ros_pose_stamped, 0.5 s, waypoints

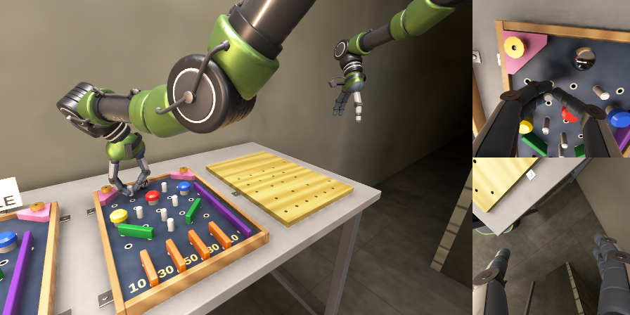R 685 -51 184, 0 0 -100, 100 0 0, 126, tips 0 -75 146, 12 74 147, -12 74 147. L 417 669 42, -2 4 -100, 54 -84 -5, 2, tips 0 10 145, 12 -7 146, -12 -11 146. Base. Camera -129 412 336, 93 -5 -36, -5 -100 0
right_pose: {position: {x: 0.6847, y: -0.0515, z: 0.1842}, orientation: {x: -0.707, y: -0.707, z: 0.002, w: 0.000}}
right_gripper: {position: 0.1261}
right_thumb: {thumb_x: 0.0000, thumb_y: -0.0748, thumb_z: 0.1456}
right_index: {index_x: 0.0115, index_y: 0.0736, index_z: 0.1467}
right_middle: {middle_x: -0.0115, middle_y: 0.0736, middle_z: 0.1467}
left_pose: {position: {x: 0.4165, y: 0.6695, z: 0.0415}, orientation: {x: -0.960, y: -0.279, z: 0.004, w: 0.023}}
left_gripper: {position: 0.0024}
left_thumb: {thumb_x: 0.0000, thumb_y: 0.0100, thumb_z: 0.1450}
left_index: {index_x: 0.0115, index_y: -0.0074, index_z: 0.1460}
left_middle: {middle_x: -0.0115, middle_y: -0.0115, middle_z: 0.1461}
base: {forward: 0.0000, left: 0.0000, turn_left: 0.000}

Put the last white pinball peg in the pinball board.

right_pose: {position: {x: 0.6848, y: -0.0515, z: 0.1842}, orientation: {x: -0.707, y: -0.707, z: 0.001, w: 0.001}}
left_pose: {position: {x: 0.4177, y: 0.6687, z: 0.0346}, orientation: {x: -0.960, y: -0.279, z: 0.002, w: 0.012}}
left_gripper: {position: 0.0000}
left_thumb: {thumb_x: 0.0000, thumb_y: 0.0056, thumb_z: 0.1435}
left_index: {index_x: 0.0115, index_y: -0.0058, index_z: 0.1452}
left_middle: {middle_x: -0.0115, middle_y: -0.0054, middle_z: 0.1433}
base: {forward: 0.0001, left: -0.0001, turn_left: 0.000}
